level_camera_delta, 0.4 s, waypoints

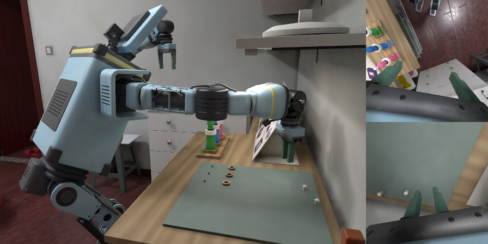R 364 375 945, -1 100 0, -18 0 98, 28. L -88 74 1560, 0 100 0, -60 0 80, 110. Base. Camera 476, -1 24 97, 100 3 0

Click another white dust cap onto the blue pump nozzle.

R533530431500500499500 B500500500
